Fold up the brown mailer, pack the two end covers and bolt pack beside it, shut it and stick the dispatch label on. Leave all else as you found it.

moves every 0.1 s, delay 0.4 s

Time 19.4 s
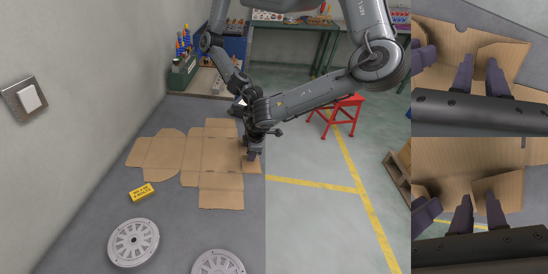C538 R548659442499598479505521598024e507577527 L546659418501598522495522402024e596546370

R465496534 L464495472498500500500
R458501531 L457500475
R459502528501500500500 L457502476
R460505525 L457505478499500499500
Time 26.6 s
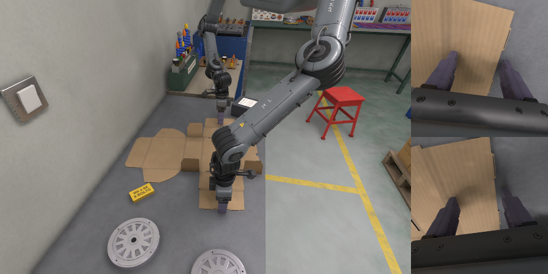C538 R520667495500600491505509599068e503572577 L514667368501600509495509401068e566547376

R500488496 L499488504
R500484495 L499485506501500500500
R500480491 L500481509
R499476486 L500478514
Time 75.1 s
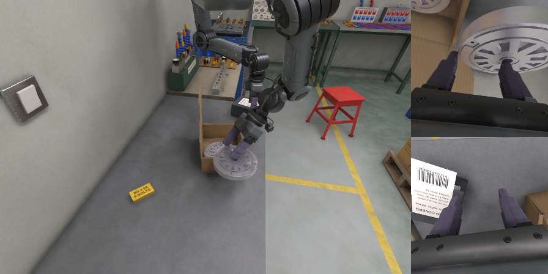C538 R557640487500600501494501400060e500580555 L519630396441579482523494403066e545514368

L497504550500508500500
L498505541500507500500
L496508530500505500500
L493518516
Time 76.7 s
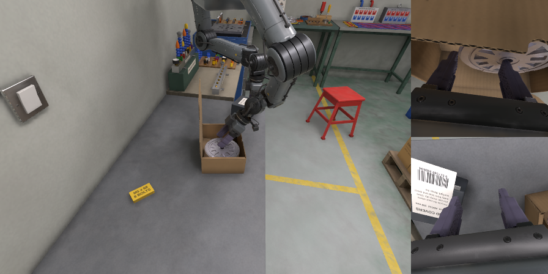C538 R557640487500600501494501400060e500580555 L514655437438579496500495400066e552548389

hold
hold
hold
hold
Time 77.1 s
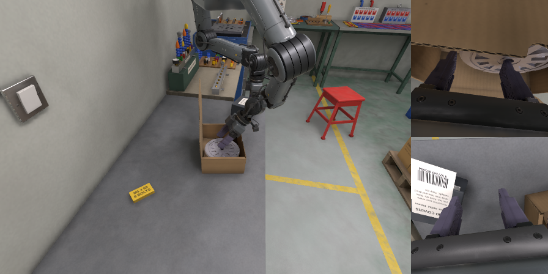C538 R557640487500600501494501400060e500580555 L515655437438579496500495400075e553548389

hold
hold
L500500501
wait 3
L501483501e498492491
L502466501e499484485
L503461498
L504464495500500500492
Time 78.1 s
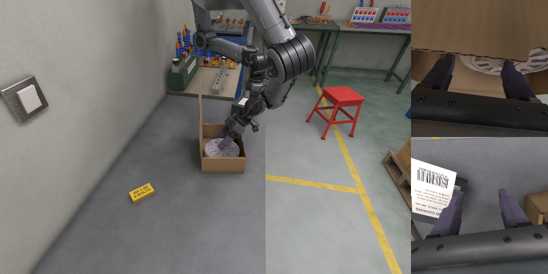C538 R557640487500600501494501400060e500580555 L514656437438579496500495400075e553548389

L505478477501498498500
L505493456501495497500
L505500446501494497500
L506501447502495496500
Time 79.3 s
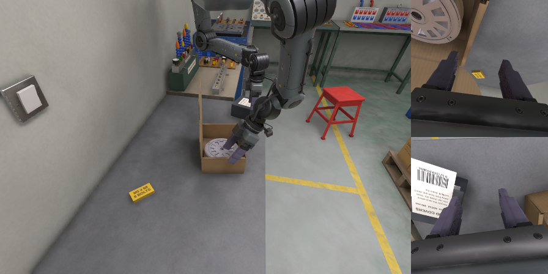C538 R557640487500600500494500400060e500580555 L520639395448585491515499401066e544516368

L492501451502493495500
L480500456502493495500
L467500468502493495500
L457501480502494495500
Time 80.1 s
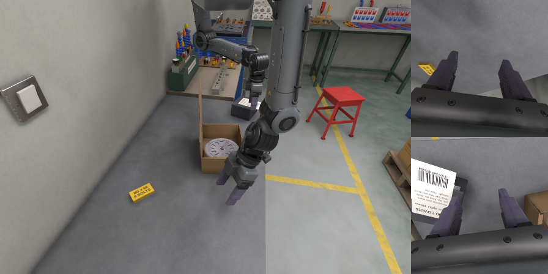C538 R558640487500600500494500400060e500580555 L511640355462592488533502406066e536501364

L450502503502494495500
L451504508502494496500
L453507516502495496500
L455508522502495495500
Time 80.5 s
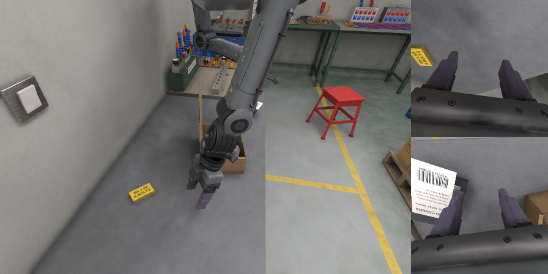C538 R557640487500600501494501400060e500580555 L488640352469594488541502409066e534501364

L458509527502494495500e479535506
L460510531502494496500
L461510532502495496500
L464513531501495496500
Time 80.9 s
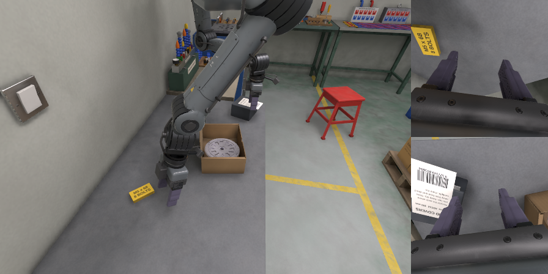C538 R557640487500600501494501400060e500580555 L466642357476596488549502413066e531513365

L471524524501496497500
L481534516501498498500
L492524508
hold
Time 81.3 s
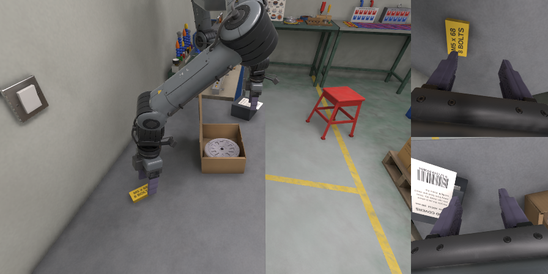C538 R557640487500600501494501400060e500580555 L449646371483598489556501417066e520529369

L501500498
hold
hold
hold
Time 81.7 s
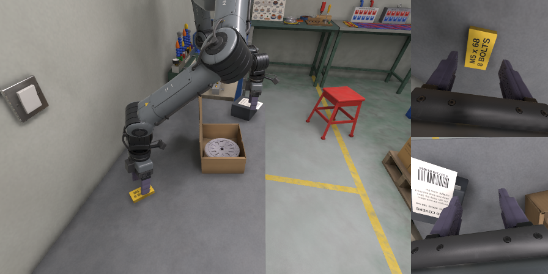C538 R557640488500600501494501400060e500580555 L441657377486599490559500419066e511542376

L498513501500501500500
L497525502500502500500
L498524504
L499515501
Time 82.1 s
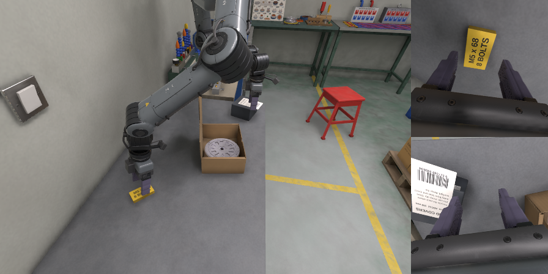C538 R557640487500600501494501400060e500580555 L442657377486598490559500419066e511542376

L500507499
hold
hold
L500500500500500500497
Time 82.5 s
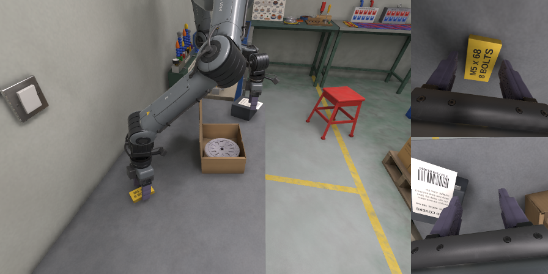C538 R557640488500600501494501400060e500580555 L441666378486599490557500418066e508547379

hold
hold
L500500500500500500497
hold
L500500500500500500497
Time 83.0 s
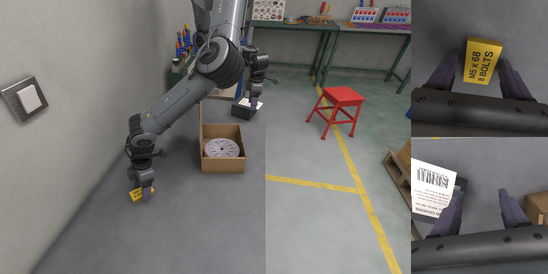C538 R557640487500600501494501400060e500580555 L441667377486598490557500418066e508548380

hold
L500500500500500500497
hold
L500500500500500500497
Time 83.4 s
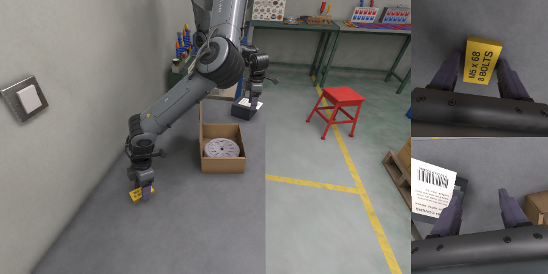C538 R557640487500600501494501400060e500580555 L441667377486598490557500418060e508548380

hold
L500500500500500500497
hold
L500500500500500500497
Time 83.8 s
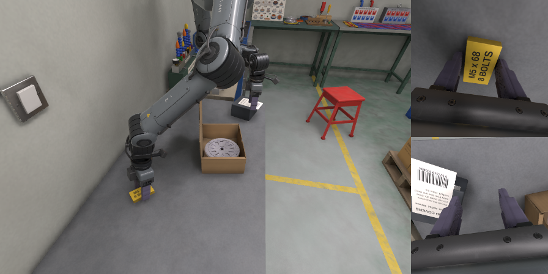C538 R557640487500600501494501400060e500580555 L441667377486598490557500418054e508548380

hold
L500500500500500500497
hold
L500500500500500500497
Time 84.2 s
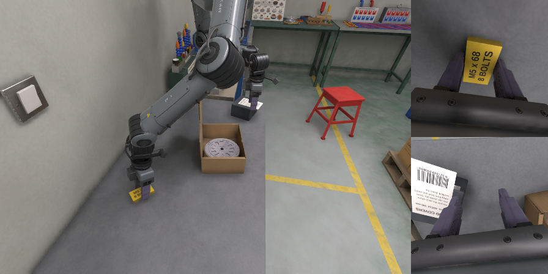C538 R557640487500600501494501400060e500580555 L441667377486598490557500418048e508548380

L500499500
L500496500
L500491500
L500484500e503488492
L500480499
L499486499
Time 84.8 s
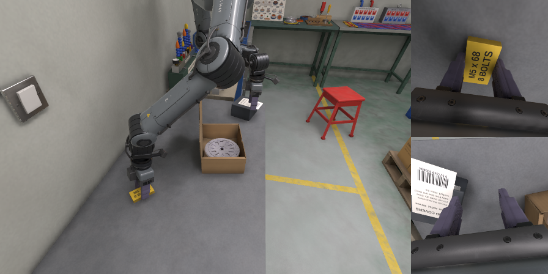C538 R557640487500600501494501400060e500580555 L441666377486598490557500418044e508548380

hold
hold
hold
L510485491500502500500
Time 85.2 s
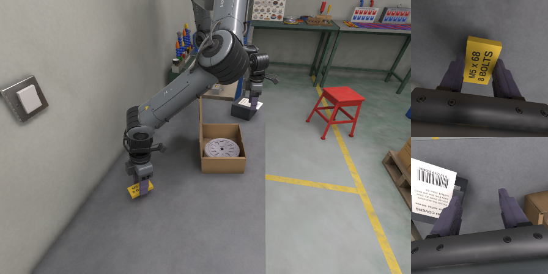C538 R557640487500600501494501400060e500580555 L441659377486598490557500418044e509544377

L522471482500503500500
L533471472500504500500
L537478470500505500500
L538482471500506500500
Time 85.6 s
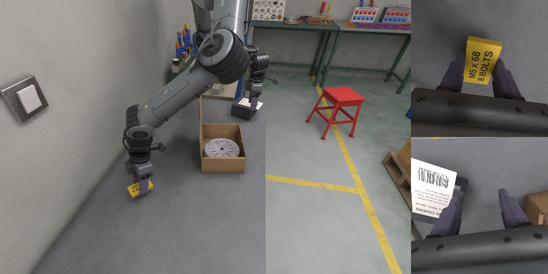C538 R557640487500600501494501400060e500580555 L441659377486598490557500418044e509543377

L539483471500506500500
L542484473500506500500
L545485477501506500500
L547489484501505500500
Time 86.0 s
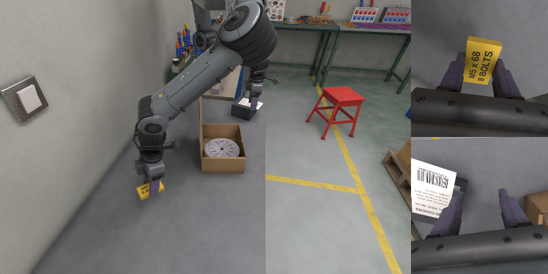C538 R557640487500600501494501400060e500580555 L456647365485598491551500414044e520530369

L550492490500505500500
L552496497500506500500
L552498501500506500500
L552499505500505500500
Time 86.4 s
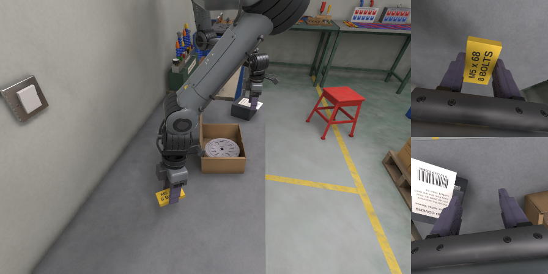C538 R557640487500600501494501400060e500580555 L477640353484598493542500409044e531509364

L552500507500505500500
L551500511500506500500
L548500517500507500500
L538500529500507500500
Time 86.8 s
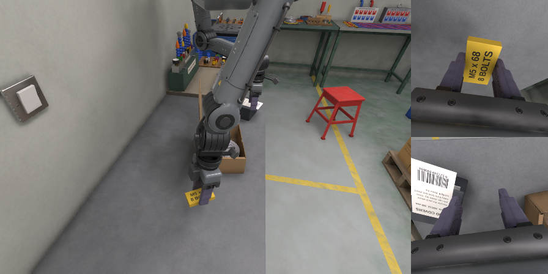C538 R557640487500600501494501400060e500580555 L498639353484598494535500406044e533500364

L526500541500507500500
L512500549500506500500
L501500552500505500500
L497500553500506500500
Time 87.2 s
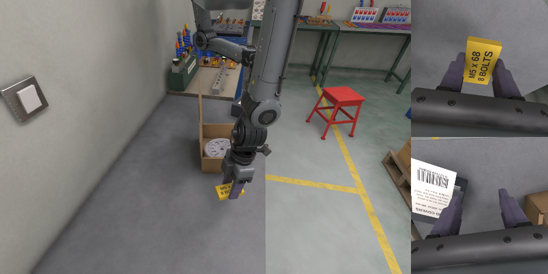C538 R558640487500600501494501400060e500580555 L520639359483598496526500403044e534494364

L495500553500506500500
L495501553500505500500
L495500553500505500500
L496500552501506500500
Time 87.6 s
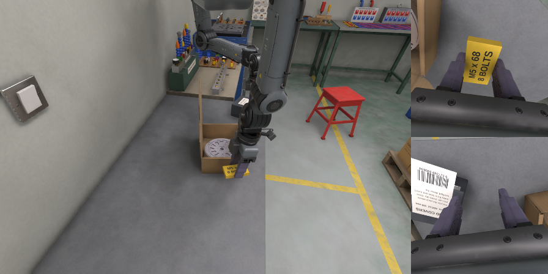C538 R557640487500600501494501400060e500580555 L524638381483598497517500401044e535495364

L496501552501506500500
L495502552500505500500
L494506549500505500500
L493524531e503540512
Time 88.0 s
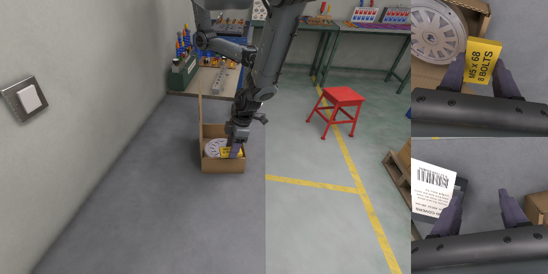C538 R557640487500600501494501400060e500580555 L522639407483598499507500400044e538506365

L493540511
L494534501
L499520499
L500510499
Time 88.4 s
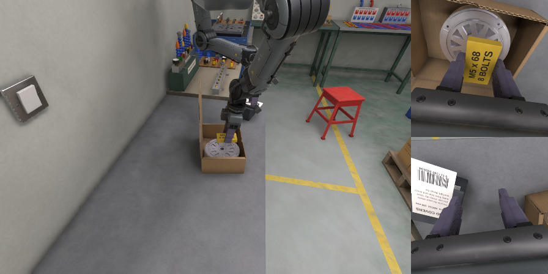C538 R557640487500600501494501400060e500580555 L520641426483599500500500400044e541517368

L500505499500500500519
hold
L500500499
hold
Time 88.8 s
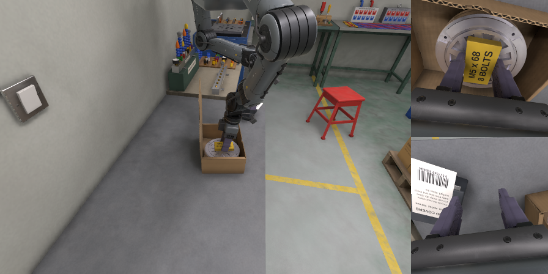C538 R557640487500600501494501400060e500580555 L519654427483598500500500400044e541530372

hold
hold
hold
hold
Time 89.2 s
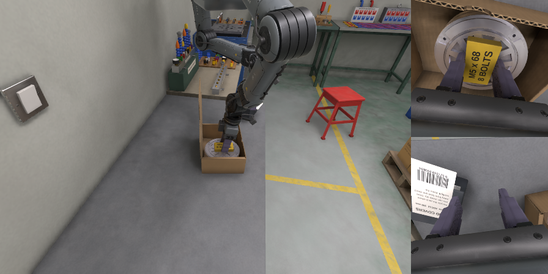C538 R557640487500600501494501400060e500580555 L519655427483598500500500400045e541531373

L502487500
L504473500
L505468500
L504471500
L502483501
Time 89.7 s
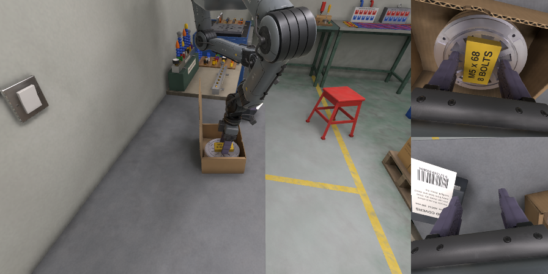C538 R557640487500600501494501400060e500580555 L519655427483598500500500400063e541531373

hold
hold
hold
L501500499
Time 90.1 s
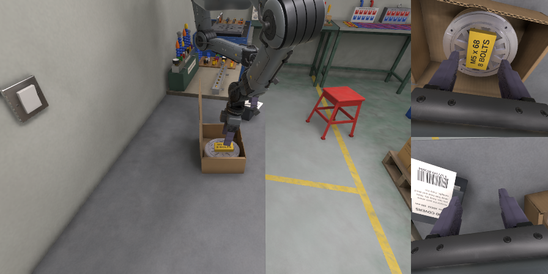C538 R557640487500600501494501400060e500580555 L520642427483598500500500400063e541521369

R500496500 L501496500
R500490500e500491500 L500490500e499491500
R500484500e501482500 L500484500e499484500
R500479500e500479500 L499479500e500479500
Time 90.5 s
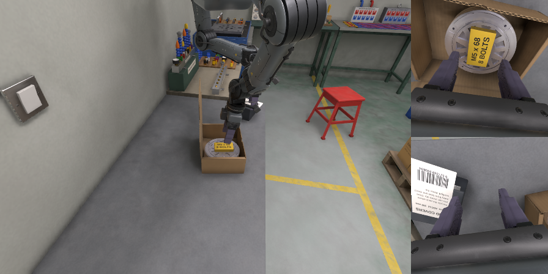C538 R557640487500600501494501400060e500580555 L521641427483598500500500400063e541520369

R500475500e498480499 L500475500e500476499
R500477500e499480499 L500477500e500477499
R500480499e500480500 L500480500e500481500
R500481500e500480500 L500481500e500481500
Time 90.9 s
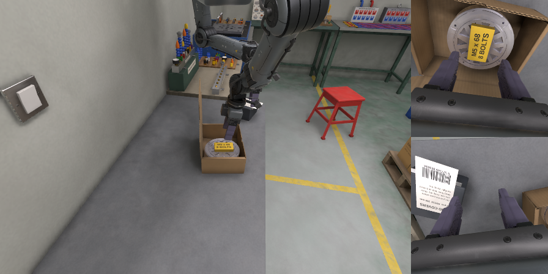C538 R557634487500600501494501400060e500576555 L521635427483598500500500400063e541516369

R500480500e500480500 L499480500e500481500
R500480500e500480500 L500481500e500481500
R500481500e500480500 L500481500e500481500
R500480500e500480500 L500480500e500480500
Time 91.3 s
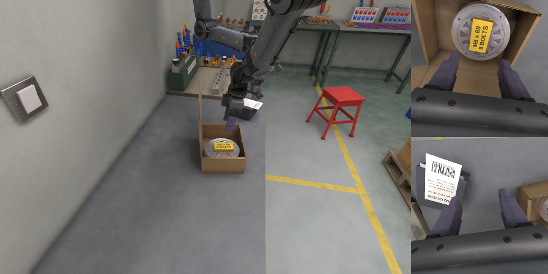C538 R557624487500600501494501400060e500567555 L521625427483598500500500400063e541506368

R500480500e500480500 L500480500e500480500
R500481500e500480500 L500480500e500481500
R500481500e500480500 L500481500e500481500
R500483500e501480501 L500483500e501483501
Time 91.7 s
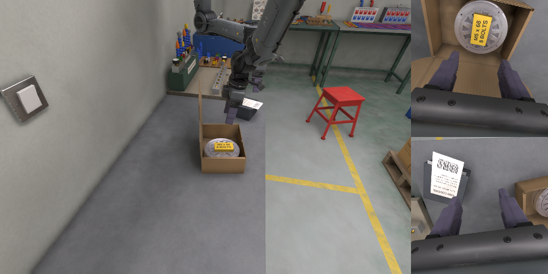C538 R557615487500600501494501400060e500558555 L521616427483598500500500400063e541497368

R500488500e502481501 L500488500e501487502
R500494501e502489501 L500494501
Re500498500 L500499500
R500500500
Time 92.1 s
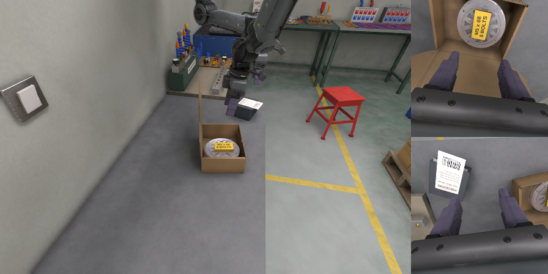C538 R557606487500600500494500400060e500549555 L521608427483598500500500400063e541488368

hold
hold
hold
B498502505
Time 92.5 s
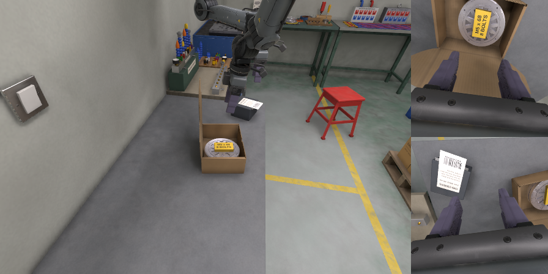C538 R557604487500600501494501400060e500544555 L521606427483598500500500400063e541485369

B494505516
B490509530
B485512542
B480513553
B476514561
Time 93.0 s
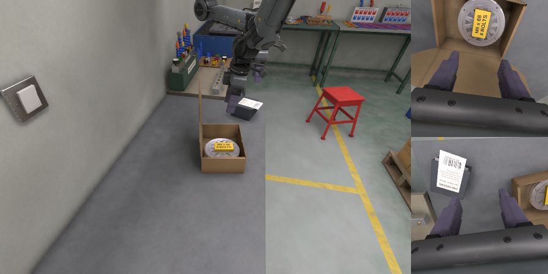C538 R558604487500600501496501400060e501545554 L522605427482598500501500400063e545485369

B474516567
B474519571
B474521573
B475521572
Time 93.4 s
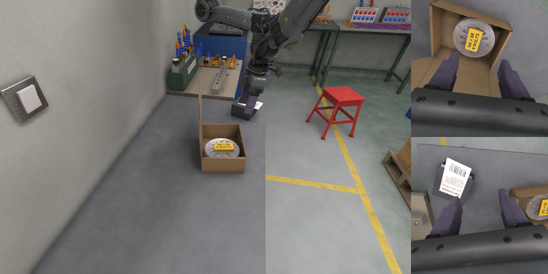C538 R567604490500600500507500400060e502545550 L539605425483598498513500401063e566485370

B476519568
B478517561
B481515553
B485513543
